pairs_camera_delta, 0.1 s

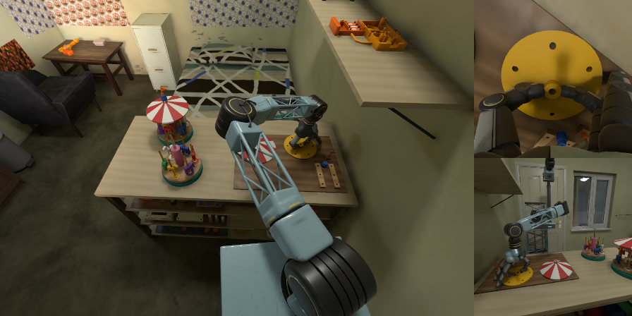R 362 -71 1162, 1 60 80, 89 -36 26, 23, tips 0 -25 157, 30 110 169, 0 21 159, -30 114 166. Camera 897, 0 -61 -79

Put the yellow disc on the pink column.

position x=-6 y=-16 z=-22 rotation rx=+0.1 ry=+0.0 rz=+0.0 grip=-15 thumb thumb_x=+0 thumb_y=+17 thumb_z=-9 index index_x=+0 index_y=+0 index_z=+0 middle middle_x=+0 middle_y=-28 middle_z=-17 ring ring_x=+0 ring_y=-7 ring_z=+5
